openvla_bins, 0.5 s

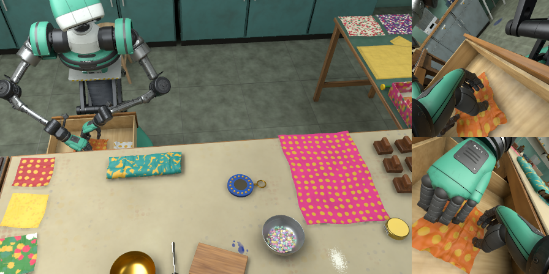R -625 81 1953, -1 66 75, 99 11 -8, 32, tips 15 23 125, 21 71 125, 4 70 125, -13 71 121, -28 73 109. L -598 -1 2025, -2 70 72, 99 12 -8, 33, tips 15 -23 124, 21 -70 125, 4 -71 125, -13 -71 122, -28 -73 109. Base. Camera 2270, 1 -66 -75

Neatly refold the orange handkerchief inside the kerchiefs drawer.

130 128 128 127 128 129 86 128 128 128 128 128 128 128 128 128 128 128 128 128 128 128 124 128 128 128 130 130 88 128 128 128 128 128 128 128 128 128 128 128 128 128 128 128 128 128 128
